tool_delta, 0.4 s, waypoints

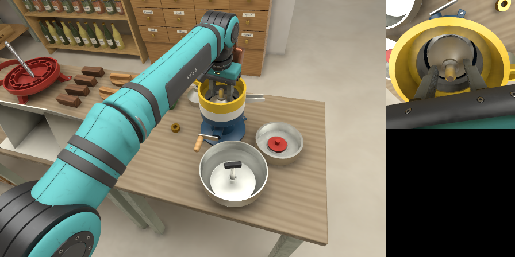R 27 540 566, 0 100 0, -87 0 49, 46. Camera 721, -9 78 62, 99 12 0

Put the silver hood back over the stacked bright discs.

R494506441
